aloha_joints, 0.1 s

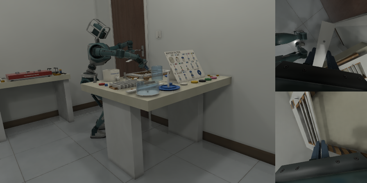R joints 83 36 -97 95 -125 41 -52, 597 -68 801, 59 40 -71, -55 -44 -71, 5. L joints 103 52 -89 115 102 -96 -34, 400 200 912, 0 0 -100, 99 -14 0, 35. Torso joints 262. Base. Camera 447 -2347 1055, 1 97 -22, 100 -2 -6
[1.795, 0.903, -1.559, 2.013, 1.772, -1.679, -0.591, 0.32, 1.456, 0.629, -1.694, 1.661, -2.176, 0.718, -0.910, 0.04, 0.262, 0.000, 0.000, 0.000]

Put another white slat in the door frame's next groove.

[1.794, 0.904, -1.558, 2.013, 1.773, -1.679, -0.591, 0.00, 1.452, 0.622, -1.694, 1.651, -2.179, 0.715, -0.910, 0.00, 0.262, 0.000, 0.000, 0.000]
